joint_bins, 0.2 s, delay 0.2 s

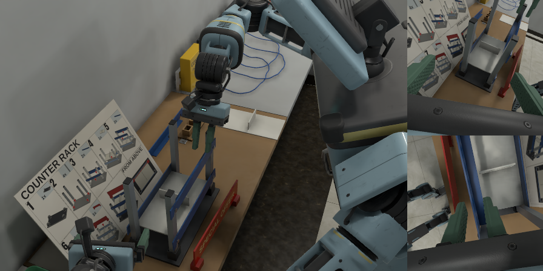R joints 121 36 -98 118 -84 66 6, 418 -61 241, 8 31 -95, 97 -25 0, 25. L joints 63 32 -6 76 -80 101 -64, 551 266 265, 5 -91 -40, -100 -5 -1, 110. Torso joints 466. Base. Camera 294 826 986, 10 -78 -62, -99 -13 -1

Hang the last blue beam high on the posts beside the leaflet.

124 151 135 121 138 128 98 57 128 128 128 128 128 128 128 255 128 128 128 128
